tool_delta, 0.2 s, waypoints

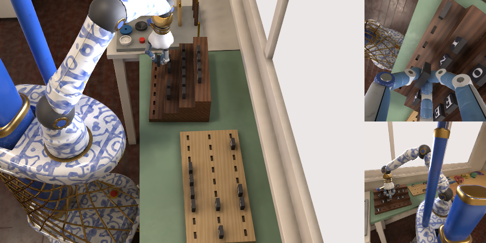R -77 1071 1063, -8 100 -1, 100 8 0, 7, tips 0 -16 146, 6 7 143, -6 7 143. Base. Camera 1218, 1 81 58, 100 -1 0

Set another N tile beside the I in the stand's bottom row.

R544490516500501500493t500512494i494493495m506493495 B500500500
